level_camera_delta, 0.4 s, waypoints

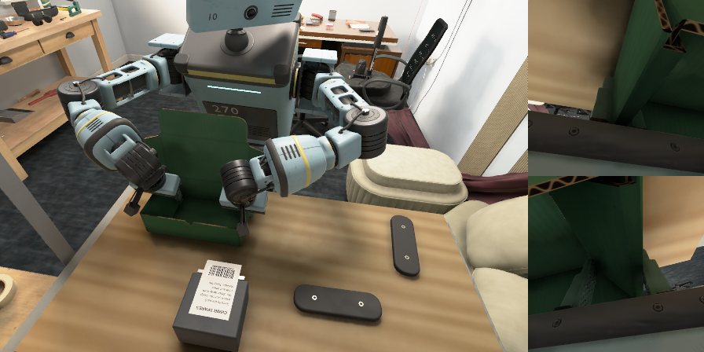R -255 565 550, 1 89 45, -99 -7 15, 51. L -26 586 512, 7 92 39, -98 0 18, 9. Base. Camera 627, 2 66 75, 100 -3 0

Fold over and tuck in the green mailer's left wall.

R488505503501500499490 L500510503506501499498
